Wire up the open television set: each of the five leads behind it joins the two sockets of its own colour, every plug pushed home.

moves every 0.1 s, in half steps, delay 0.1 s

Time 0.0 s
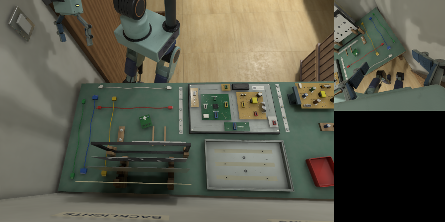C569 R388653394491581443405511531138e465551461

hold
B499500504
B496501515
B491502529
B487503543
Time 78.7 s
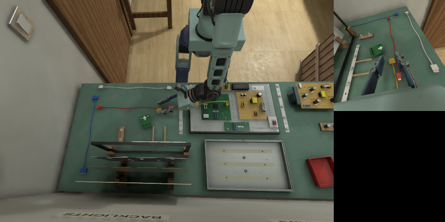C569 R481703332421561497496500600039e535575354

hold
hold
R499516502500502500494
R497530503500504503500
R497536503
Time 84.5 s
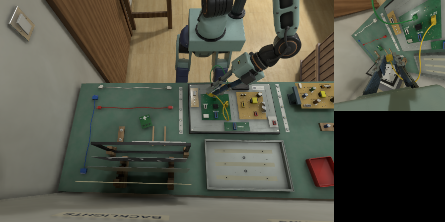C569 R541661332438577485577557471023e552547398

hold
R500500500
R500500500500500500500
R504500501498502499500
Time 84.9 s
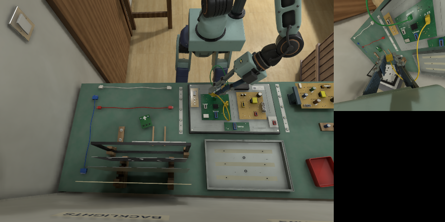C569 R541661332438577485577556470023e552547397

R523502501492512494500
R544502503485522487500
R554506504482528485500
R557508504482530485500
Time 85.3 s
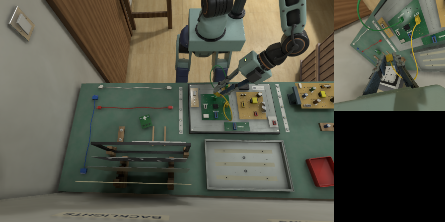C569 R549662332442580486576546455023e553547397

R558512502483530486500
R557516504483530489500
R556520505485532490500e513512469
R554522504484532491500
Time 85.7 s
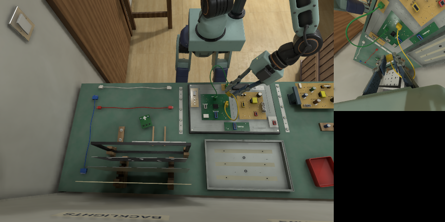C569 R562665333447584488566533433023e557549392

R553526503485534493500
R553528503484534494500
R550532503484534497500
R546534505483532499500
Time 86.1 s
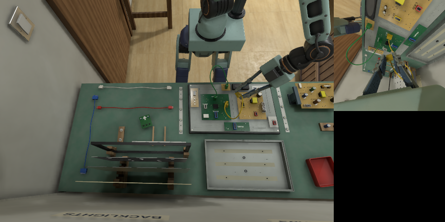C569 R573671334447585492548521415023e563553385

R544538503484534500500
R541540504483534501500
R537544502482532503500
R534546503481530505500
